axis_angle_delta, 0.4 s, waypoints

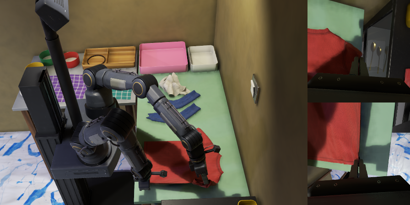R 290 -251 30, 0 30 -95, 1 -95 -30, 3. L 556 -291 88, 27 -25 -93, -2 -97 26, 3. Base. Camera 391 -1149 1368, -3 73 -68, 100 -2 -6

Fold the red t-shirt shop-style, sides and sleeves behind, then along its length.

right position: 0.0 0.0 -0.1; rotation: 0.96 0.25 -0.09 0.3; gripper: 0.2
left position: 0.1 -0.1 -0.2; rotation: -1.00 -0.08 0.00 0.4; gripper: 0.4
base: 0.0 0.0 0.0
